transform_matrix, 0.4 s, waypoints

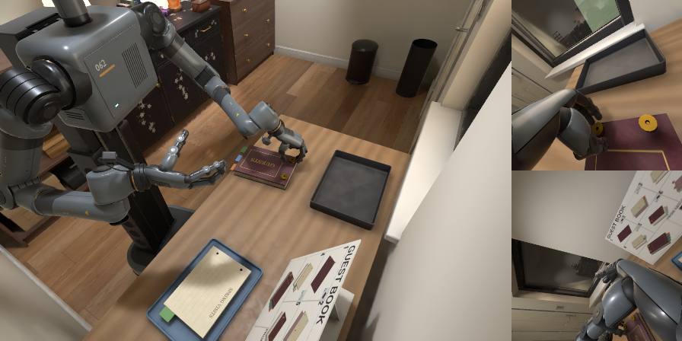R 429 -171 364, 41 89 21, 87 -31 -38, 96, tips 17 -13 122, 29 106 123, 6 107 125, -18 107 121. L 582 163 50, -2 -2 -100, -94 -33 2, 33, tips 17 -22 123, 26 -71 125, 6 -72 124, -13 -40 66. Camera 712 -590 812, -23 64 -73, 95 29 -5
right matrix: 0.269 0.873 0.407 0.429 -0.335 -0.311 0.889 -0.171 0.903 -0.376 0.209 0.364; gripper: 0.096; thumb: 0.017 -0.013 0.122; index: 0.029 0.106 0.123; middle: 0.006 0.107 0.125; ring: -0.018 0.107 0.121
left matrix: 0.334 -0.942 -0.018 0.582 -0.942 -0.334 -0.023 0.163 0.016 0.024 -1.000 0.050; gripper: 0.033; thumb: 0.017 -0.022 0.123; index: 0.026 -0.071 0.125; middle: 0.006 -0.072 0.124; ring: -0.013 -0.040 0.066

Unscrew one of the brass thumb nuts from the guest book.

right matrix: 0.269 0.872 0.408 0.429 -0.335 -0.312 0.889 -0.171 0.903 -0.376 0.208 0.364
left matrix: -0.505 -0.863 -0.020 0.580 -0.863 0.505 -0.008 0.165 0.017 0.013 -1.000 0.051; thumb: 0.017 -0.023 0.123; middle: 0.006 -0.072 0.125; ring: -0.013 -0.040 0.067
